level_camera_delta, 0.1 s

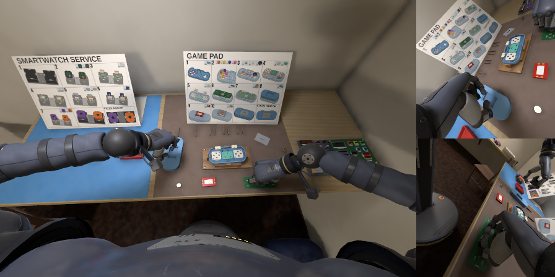R 198 651 205, 0 100 0, -100 0 -3, 5, tips 17 32 107, 18 61 108, 7 43 66, -10 40 59, -21 40 53. L -143 564 290, 0 100 0, -61 0 -79, 6, tips 18 -32 106, 18 -62 108, 6 -44 74, -10 -40 66, -22 -39 60. Base. Head 4 58. Camera 652, 0 85 53, 100 0 0

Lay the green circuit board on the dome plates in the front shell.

R496471504500500500495t501506497i501492496m500500499r500501499l500500499 L500500500500500500500t500500501i500500500m500500500r500500500l500500500 B500500500
